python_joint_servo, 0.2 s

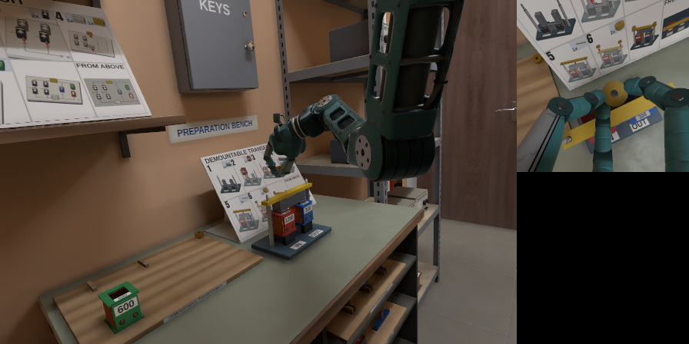R joints 46 10 100 57 -67 90, 512 -279 1039, 59 -26 -77, -75 -54 -38, 16, tips 0 -6 153, 31 18 152, -6 3 154. Torso joints 826. Base. Camera 30 383 1203, 63 -75 -20, -78 -62 -11
arm.servo_j([0.810, 0.181, 1.741, 0.995, -1.175, 1.570])
arm.gripper.move(0.016)
arm.move_thumb(0.000, -0.006, 0.153)
arm.move_index(0.031, 0.018, 0.152)
arm.move_middle(-0.006, 0.003, 0.154)
torso.move(0.826)
base.move(0.000, 0.000, 0.000)

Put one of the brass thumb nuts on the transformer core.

arm.servo_j([0.958, 0.312, 1.573, 1.092, -1.336, 1.533])
arm.gripper.move(0.002)
arm.move_thumb(0.000, 0.009, 0.145)
arm.move_index(0.016, 0.009, 0.147)
arm.move_middle(0.013, -0.007, 0.141)
